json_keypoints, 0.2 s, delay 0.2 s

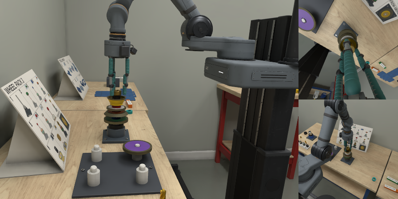R 514 -69 201, 1 0 -100, 99 -11 1, 47. Base. Camera 535 909 403, -15 -96 -23, -99 15 4
{"arm": {"points": [513.0, -68.6, 320.7, 480.4, -65.1, 200.5, 546.8, -72.8, 200.8]}, "base": [0.0, 0.0, 0.000]}

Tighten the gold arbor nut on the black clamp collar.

{"arm": {"points": [512.9, -69.2, 320.8, 488.9, -91.5, 200.7, 538.5, -46.7, 201.0]}, "base": [0.0, -0.1, 0.000]}
